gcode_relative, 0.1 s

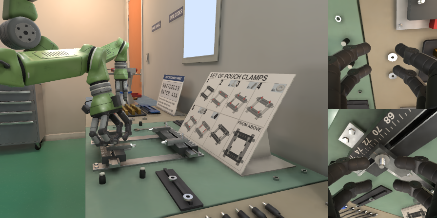R 335 -92 59, 21 -22 -95, 71 70 -1, 30, tips 18 -23 130, 18 23 131, -18 22 131, -18 -23 131. L 428 413 128, 0 -1 -100, 9 100 -1, 33, tips 18 25 147, 18 -24 147, -18 -24 146, -18 25 147. Base. Camera 261 -711 273, 33 93 -18, 94 -33 1

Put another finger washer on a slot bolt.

T1 G91 G1 X0.0 Y-0.4 Z1.5 A0.0 B0.0 C0.0 S29.7
T2 G91 G1 X0.0 Y0.0 Z0.0 A0.0 B0.0 C0.0 S34.0
